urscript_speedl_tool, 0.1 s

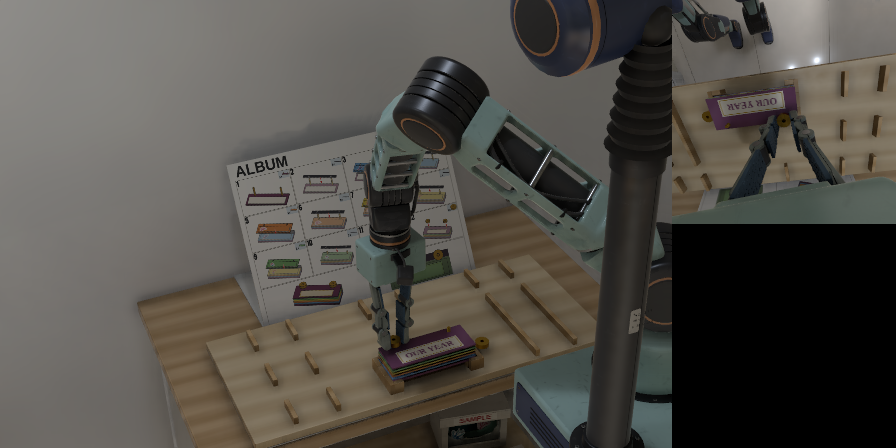R 39 1122 1453, 0 100 -1, -88 0 -48, 21. Base. Camera 1214, -3 53 85, 100 5 0

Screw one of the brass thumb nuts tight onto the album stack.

speedl(in_tool([0.000, 0.000, 0.000, -0.01, 0.00, 2.10]), a=5)
rq_move(226)
set_base([0.000, 0.000, 0.00])
